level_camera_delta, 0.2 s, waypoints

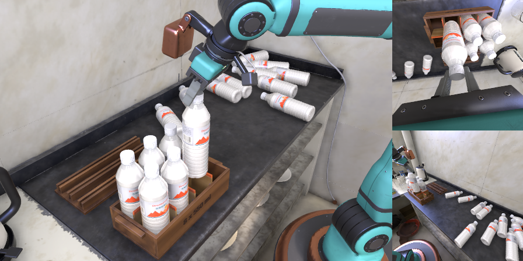R -4 336 645, -41 88 23, -49 0 -87, 30. Camera 676, 0 55 83, 100 -1 0

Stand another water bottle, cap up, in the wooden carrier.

R493546499500500500470
